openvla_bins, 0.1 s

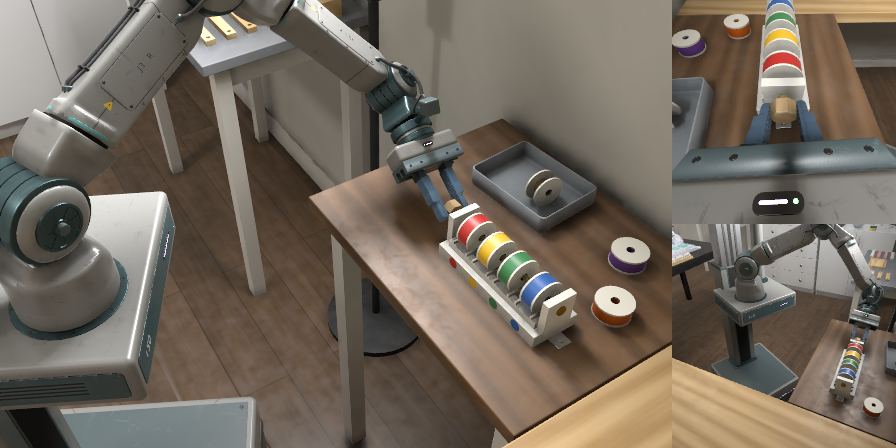R 182 -24 1119, 42 89 -19, -86 32 -40, 30. Camera 1591, -4 -73 -68

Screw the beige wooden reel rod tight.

128 128 128 147 149 103 0
